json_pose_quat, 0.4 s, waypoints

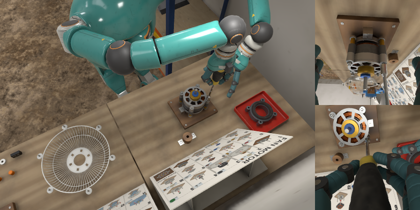R 551 25 247, 1 0 -100, 36 93 1, 15, tips 0 -17 145, 12 15 146, -12 16 146. L 527 108 134, -13 -56 -82, 97 -24 1, 126, tips 0 75 146, 12 -74 147, -12 -74 147. Base. Camera 762 -419 930, -36 30 -88, 68 73 -3
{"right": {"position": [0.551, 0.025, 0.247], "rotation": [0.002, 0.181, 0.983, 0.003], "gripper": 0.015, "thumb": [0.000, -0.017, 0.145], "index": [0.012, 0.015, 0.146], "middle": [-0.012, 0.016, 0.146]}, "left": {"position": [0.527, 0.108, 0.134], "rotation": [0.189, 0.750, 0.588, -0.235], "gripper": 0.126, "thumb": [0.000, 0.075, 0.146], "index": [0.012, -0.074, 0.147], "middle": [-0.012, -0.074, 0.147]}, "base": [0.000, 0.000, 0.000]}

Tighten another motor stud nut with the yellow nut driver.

{"right": {"position": [0.548, 0.022, 0.247], "rotation": [0.001, 0.615, 0.789, 0.004], "gripper": 0.000, "thumb": [0.000, 0.001, 0.137], "index": [0.012, 0.001, 0.140], "middle": [-0.012, 0.002, 0.141]}, "left": {"thumb": [0.000, 0.076, 0.146], "index": [0.012, -0.073, 0.146], "middle": [-0.012, -0.073, 0.147]}}
